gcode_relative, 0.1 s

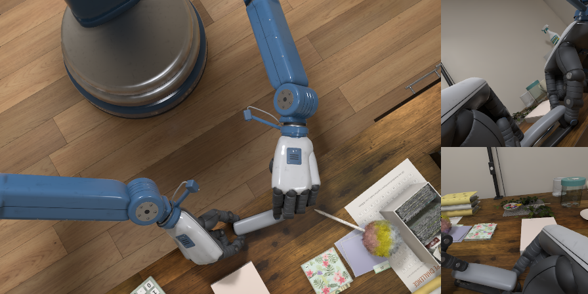R 865 -48 26, 16 64 -76, 97 -24 1, 10, tips 22 45 176, 22 88 178, 10 64 89, -15 61 80, -31 59 73. L 883 61 54, 58 -41 -71, -58 41 -71, 0, tips 30 -62 114, 24 -70 178, 8 -62 105, -14 -57 94, -31 -55 85. Camera 818 -57 1138, -14 8 -99, 53 85 -1

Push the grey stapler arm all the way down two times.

T1 G91 G1 X0.1 Y0.0 Z0.0 A0.0 B0.0 C0.0 S0.0
T2 G91 G1 X0.1 Y0.0 Z0.0
T2 M100 (index) 1.0 1.1 0.1
